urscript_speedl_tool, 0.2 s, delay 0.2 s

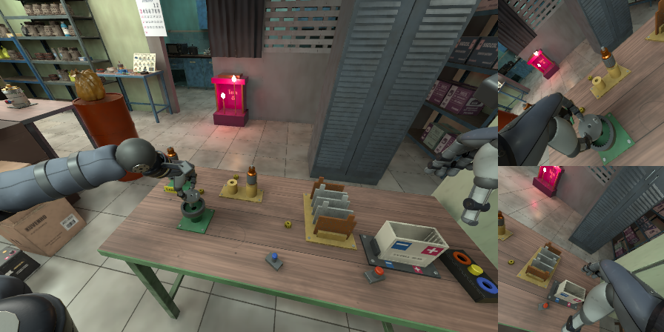R 330 205 217, 0 100 0, 34 0 94, 96, tips 15 -12 123, 21 106 124, 4 106 125, -13 107 122, -28 104 102. L -192 400 417, 0 100 0, -28 0 -96, 21, tips 15 -22 124, 15 -72 125, 6 -45 63, -10 -42 56, -22 -41 51. Camera 543, 0 59 81, 100 0 0

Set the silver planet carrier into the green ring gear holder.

speedl(in_tool([0.000, 0.000, 0.000, 0.00, 0.00, 0.00]), a=5) # right
rq_move(0) # right
set_thumb([0.000, 0.000, 0.000]) # right
set_index([0.000, 0.000, 0.000]) # right
set_middle([0.000, 0.000, 0.000]) # right
set_ring([0.000, 0.000, 0.000]) # right
set_little([0.000, 0.000, 0.000]) # right
speedl(in_tool([-0.010, 0.001, 0.030, 0.00, 0.00, 0.00]), a=5) # left
rq_move(238) # left
set_thumb([0.000, 0.000, 0.000]) # left
set_index([0.000, 0.000, 0.000]) # left
set_middle([0.000, 0.000, 0.000]) # left
set_ring([0.000, 0.000, 0.000]) # left
set_little([0.000, 0.000, 0.000]) # left
